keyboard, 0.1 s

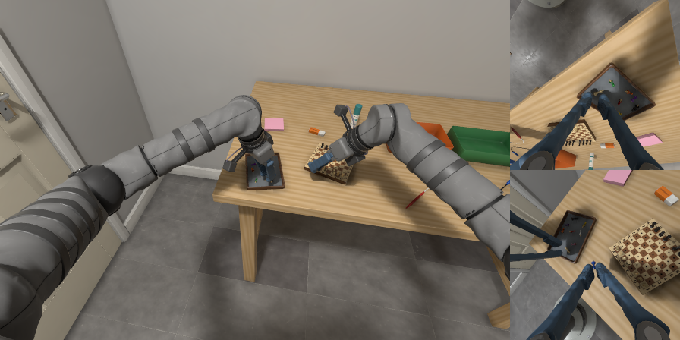R 178 541 549, -42 84 34, 79 16 59, 4. L 39 576 551, 27 95 17, -57 1 82, 12. Camera 629, 0 71 70, 100 0 0

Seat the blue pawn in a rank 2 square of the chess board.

R> i5 q9 l6 L> a2 w4 k1 j1
